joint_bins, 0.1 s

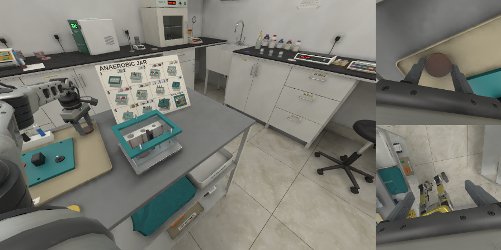R joints 140 57 -100 108 -53 111 -107, 330 -249 360, 0 0 -100, -29 -96 0, 110. L joints 72 76 -91 33 -77 77 -105, 321 720 21, 0 0 -100, -87 -50 0, 57. Torso joints 416. Base. Camera 115 43 451, 68 39 -62, 50 -86 0

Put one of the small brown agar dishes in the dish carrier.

128 128 128 128 128 128 128 255 138 136 130 145 117 136 143 125 128 128 128 128
